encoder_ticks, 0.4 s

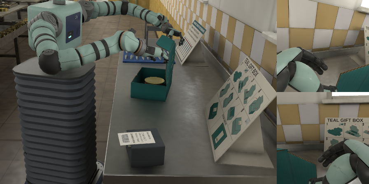R joints 44 67 -29 106 82 -49 79, 564 -207 230, 18 72 -67, 98 -15 10, 34, tips 12 16 105, 18 63 106, 3 63 105. L joints 69 74 -69 93 119 -22 47, 596 208 211, 8 -81 -58, -100 -10 -1, 35, tips 13 -15 105, 18 -63 105, 4 -63 105. Torso joints 298. Base. Camera 721 -1482 610, -17 91 -39, 98 20 3
2550,2805,1717,3256,2982,1490,2952,34,12,16,105,18,63,106,3,63,105,2832,2888,1263,3102,3399,1794,2588,35,13,-15,105,18,-63,105,4,-63,105,298,0,0,2048

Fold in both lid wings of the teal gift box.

2557,2757,1713,3098,3202,1525,2726,34,12,16,105,18,63,106,4,62,105,2831,2891,1263,3106,3397,1797,2588,35,13,-15,105,18,-63,105,4,-63,105,298,0,0,2048
